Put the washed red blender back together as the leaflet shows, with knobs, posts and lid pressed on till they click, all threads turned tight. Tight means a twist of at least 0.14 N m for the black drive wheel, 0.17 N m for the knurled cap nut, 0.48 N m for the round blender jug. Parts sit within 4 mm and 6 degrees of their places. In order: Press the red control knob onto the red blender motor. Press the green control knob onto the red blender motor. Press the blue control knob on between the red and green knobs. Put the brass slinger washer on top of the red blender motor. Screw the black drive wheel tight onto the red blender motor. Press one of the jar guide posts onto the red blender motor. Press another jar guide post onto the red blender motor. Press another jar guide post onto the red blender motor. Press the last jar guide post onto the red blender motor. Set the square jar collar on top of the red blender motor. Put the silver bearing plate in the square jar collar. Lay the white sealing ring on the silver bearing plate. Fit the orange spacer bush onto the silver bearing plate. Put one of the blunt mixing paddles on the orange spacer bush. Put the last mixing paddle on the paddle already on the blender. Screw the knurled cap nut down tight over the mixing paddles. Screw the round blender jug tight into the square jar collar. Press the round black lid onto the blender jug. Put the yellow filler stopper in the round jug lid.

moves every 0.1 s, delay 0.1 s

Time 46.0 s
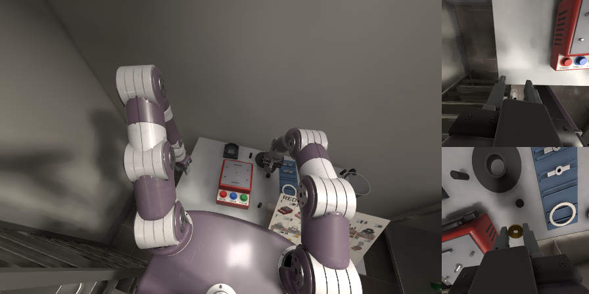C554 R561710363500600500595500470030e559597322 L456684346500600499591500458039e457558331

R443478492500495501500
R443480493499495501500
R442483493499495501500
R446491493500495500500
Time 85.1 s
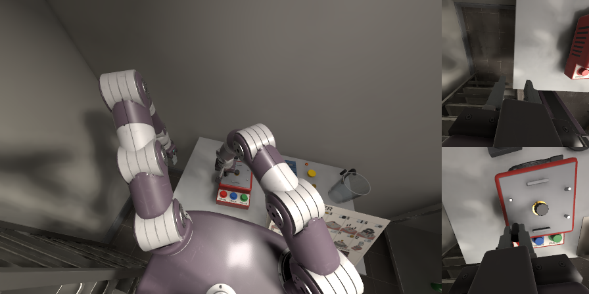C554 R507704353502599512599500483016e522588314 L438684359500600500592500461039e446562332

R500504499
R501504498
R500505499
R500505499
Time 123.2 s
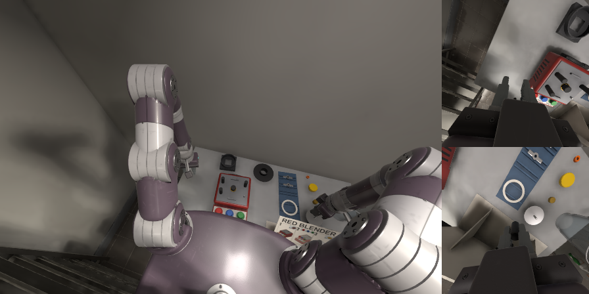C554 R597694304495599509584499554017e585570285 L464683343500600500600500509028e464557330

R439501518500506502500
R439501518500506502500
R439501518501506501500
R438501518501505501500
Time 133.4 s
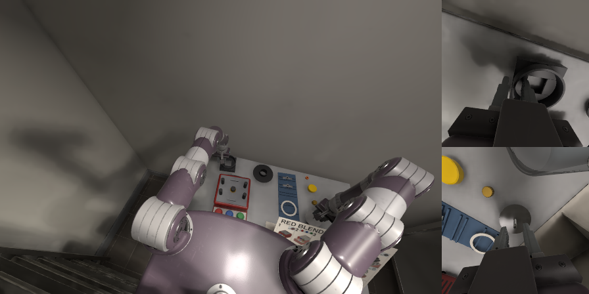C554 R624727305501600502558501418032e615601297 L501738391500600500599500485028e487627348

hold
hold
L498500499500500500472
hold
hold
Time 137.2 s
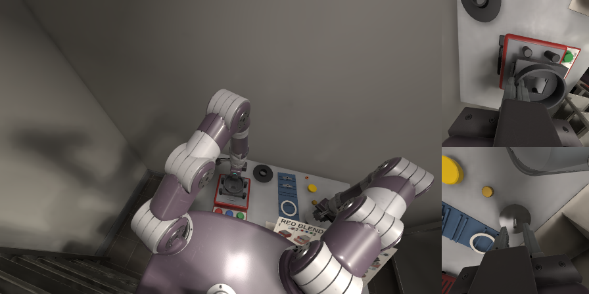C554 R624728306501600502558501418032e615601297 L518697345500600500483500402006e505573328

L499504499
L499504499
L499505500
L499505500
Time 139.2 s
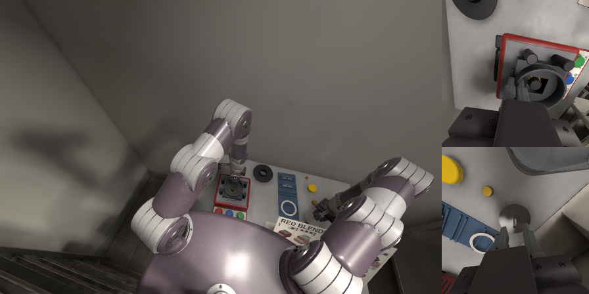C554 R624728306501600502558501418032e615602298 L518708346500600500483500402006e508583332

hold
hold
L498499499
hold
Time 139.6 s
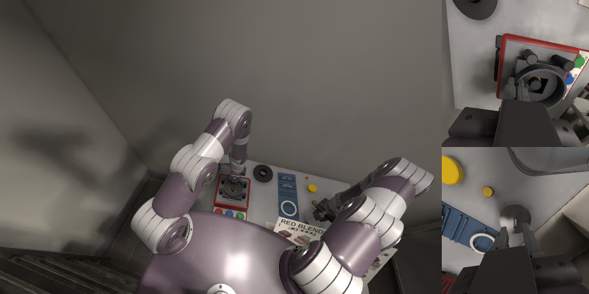C554 R624728305501600502558501418032e615601297 L518708345500600500482500402006e507583331

L498499499500500500511
hold
hold
hold
L499498500
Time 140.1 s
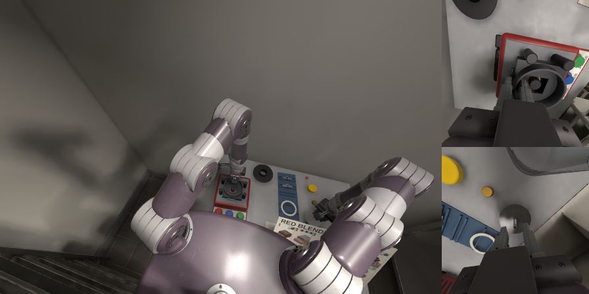C554 R624728306501600502558501418032e615601297 L518708345500600500483500402017e507583332

L498489500
L494479500500499500500
L481471502500492500500
L466467504500485500500
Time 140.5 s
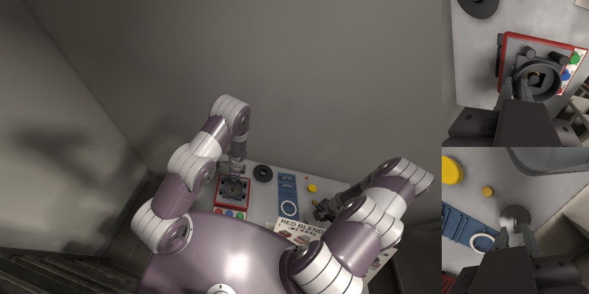C554 R624728306501600502558501418032e615601297 L513698346500600500490500400017e503575330

L454472507500481500500
L447480508500478500500
L443487508499475500500
L443491509499473501500
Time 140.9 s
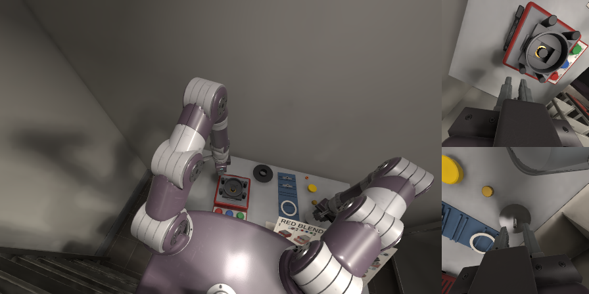C554 R624727306501600502558501418032e615601297 L494690349501600500520500402017e486566332

L442493509500473501500
R499500499 L442494509500472501500
R499506499 L441494508500472501500
R498514499 L442494508500473501500
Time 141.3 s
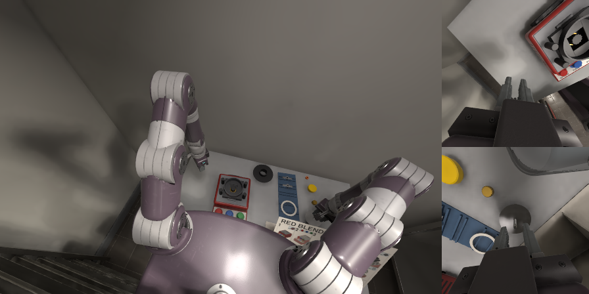C554 R624729306501600502558501418032e616603297 L469688353501600500557499418017e467563334

R498518499 L447495507500475501500
R499518500 L455496507500476501500
R500517500 L467496505500478501500
R500514499 L479497502500482501500
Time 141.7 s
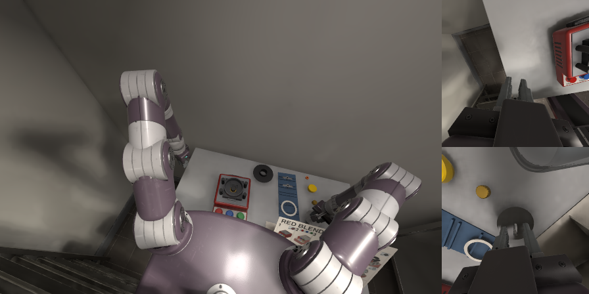C554 R624737305501600501558501418032e616611298 L451686356501600500582499443017e454562333

R500507500 L489499501500490501500
hold
hold
hold
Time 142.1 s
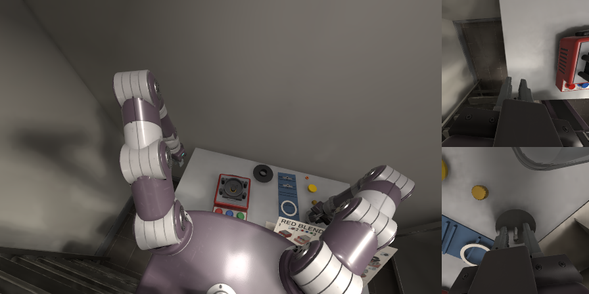C554 R624739306501600501558501418032e616613298 L448686357500600500587500451017e452563333

hold
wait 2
R498499499
hold
hold
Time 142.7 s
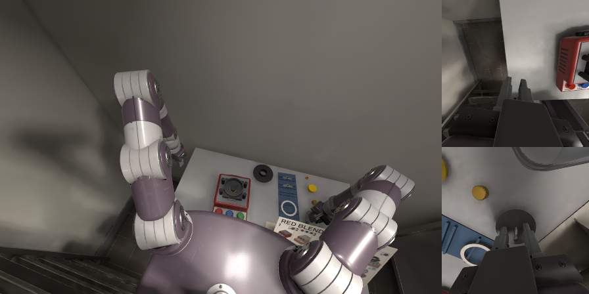C554 R624739306501600501558501418032e616613298 L448686357500600500587500451017e452563333

R499499498
hold
R500499499
R500500499500501501468
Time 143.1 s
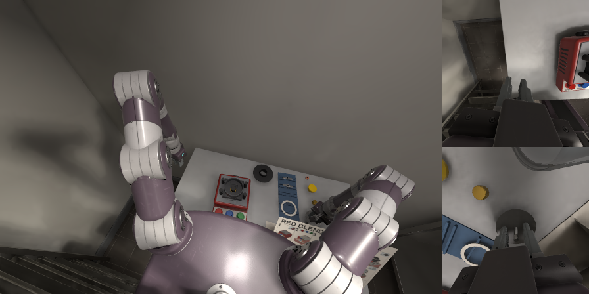C554 R624739306501600502558501418032e616613298 L448686357500600500587500451017e452563333

hold
R499500498500500500500
hold
R499497499
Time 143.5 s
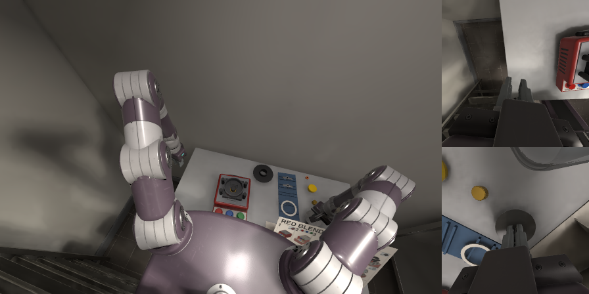C554 R624739306500600502557501418007e616613298 L448686357500600500587500451017e452563333

R499487500500499500500
R497474500500498500500
R490466501499496500500
R483463502500495500500
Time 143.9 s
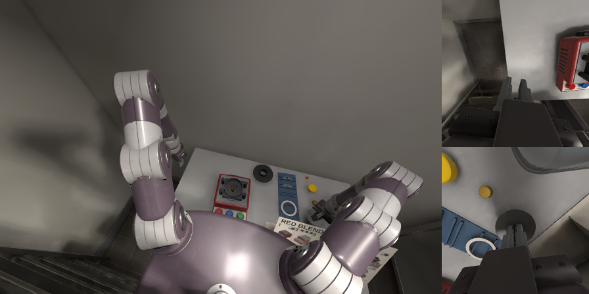C554 R623730307501600502560501420007e614604298 L448686357500600500587500451017e452563333

R477463503500494501500
R465463506500493501500 L499499499
R452464510500491500500
R443470512500489500500
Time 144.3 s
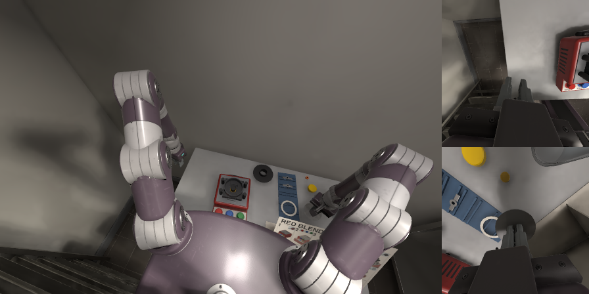C554 R609714310501600501568500427007e602588301 L448685357500600500587500451017e452563333

R439476513500488501500
R438480514500488501500
R438482515500488501500
R439483515500488501500
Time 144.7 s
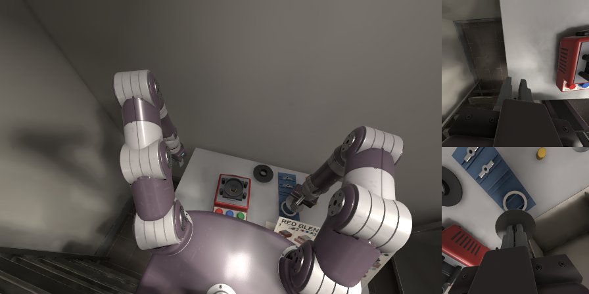C554 R580704317501600501581500442007e580579307 L448686357500600499587500451017e453563333

R440483515501488501500
R442483514501488502500
R446484514500489502500
R457487511500491501500
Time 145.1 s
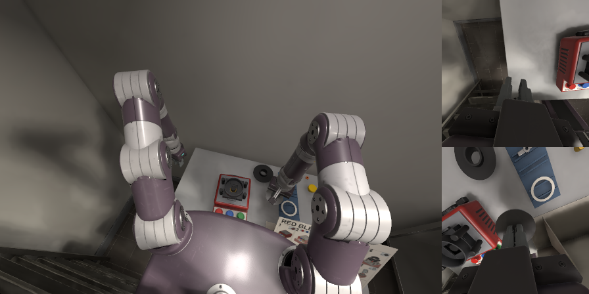C554 R559698323500600502589500455007e559572312 L448686357500600500587500451017e453563333

R470491508500493501500
R480494505500496501500
R490497501500498501500
hold
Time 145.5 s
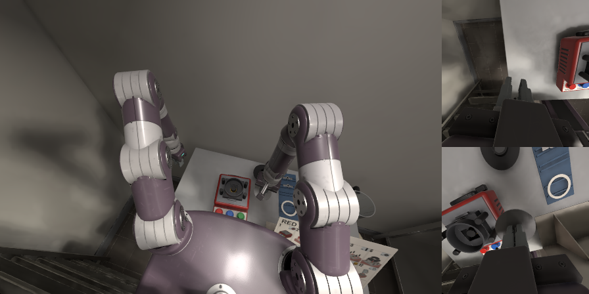C554 R549695325499600502592501461007e551569314 L449686357500600499587500451017e453563333

hold
hold
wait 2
R501500498
hold
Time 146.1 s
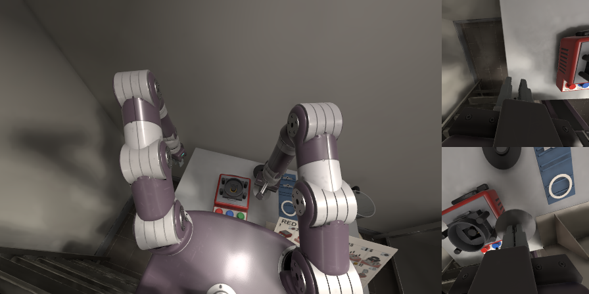C554 R549695325499600502592501461007e551569314 L448686357500600499587500451017e453563333

R501500498
hold
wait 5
R497499499500499500500
R492498500500498500500
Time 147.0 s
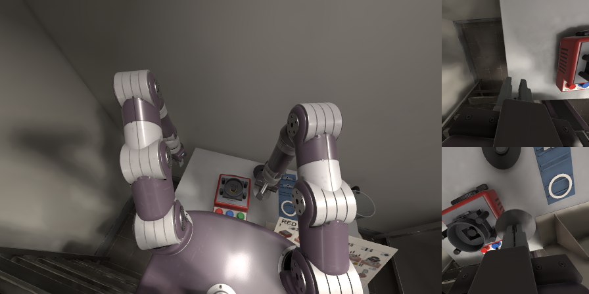C554 R549695326499600502592501462007e550569314 L448686357500600500587500451017e453563333

R489497501500498500500
R489495502500497500500
R491495502499497500500e492498498 Le500500500
R485494505499497500500e488498494
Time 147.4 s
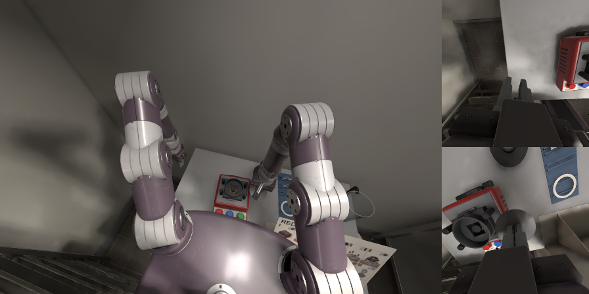C554 R544696327499600502594502466007e547570314 L449688357500600500587500451017e453565334

R466490508499494499500e491500492 Le501502498
R448481513499491499500
R443484515500491499500
R450494512500492500500
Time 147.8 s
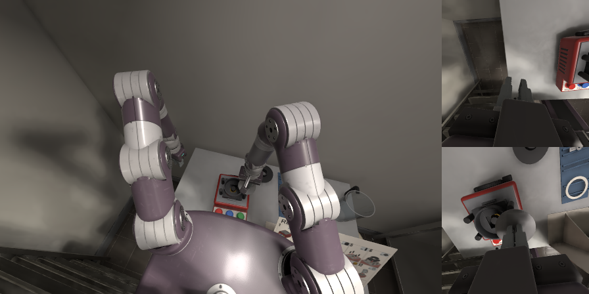C554 R526690332501600501597500476007e533567309 L448686357500600500587500451017e453563333

R469504507500494501500
R487510502500496501500
R497506500
R500501499
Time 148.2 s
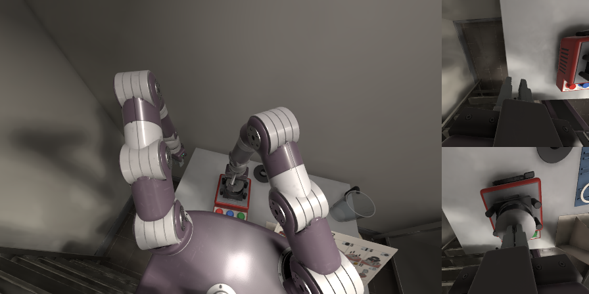C554 R517692334500600500598500482007e528571309 L449686357500600499587500451017e453563333

hold
hold
hold
hold
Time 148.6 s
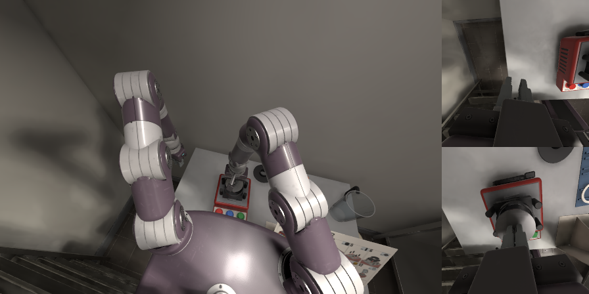C554 R517692334500600500598500482007e528571310 L449686357500600500587500451017e453563333

hold
R501498500
hold
hold
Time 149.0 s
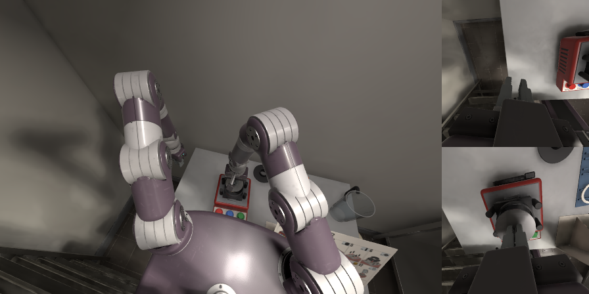C554 R517692334500600500598500482007e528570309 L449686357500600499587500451017e453563333

R501509498e500510501 Le501502496
R501519497
R501521497499500500500
R501517498
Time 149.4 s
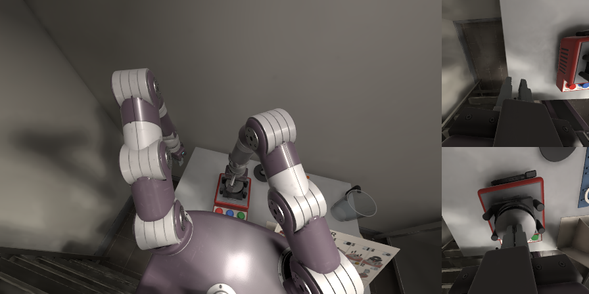C554 R517696334500600500598500482007e527574311 L449683357500600500587500451017e453561332

R501511498
hold
hold
hold
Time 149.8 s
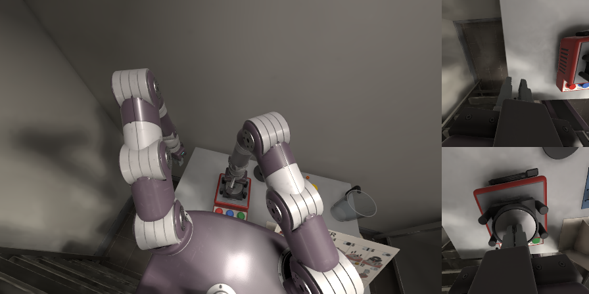C554 R517699334500600499598500482007e527577313 L449684357500600500587500451017e453561332

hold
R500500499
R500502499
R500503498
R501503498
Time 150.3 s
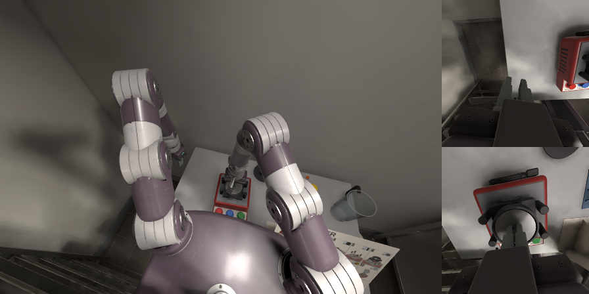C554 R517700334500600499598500482007e526578313 L449684357500600499587500451017e453561332

R501503498
R501499499
hold
hold
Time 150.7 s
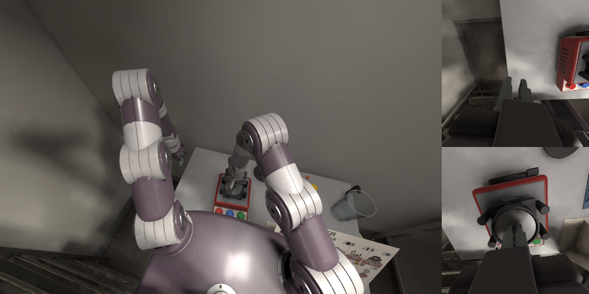C554 R517701334500600500598500482007e526578313 L449684357500600500587500451017e453561332

hold
hold
hold
R501499498500501500500
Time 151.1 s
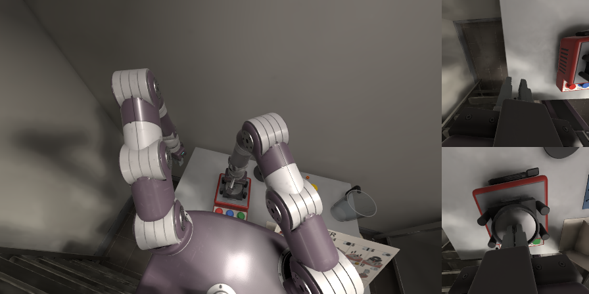C554 R517701334500600499598500482007e526578313 L449684357500600500587500451017e453561332

R501499499500507500500
R500500499500512500500
R500500499500514500500
R501501498500514500500
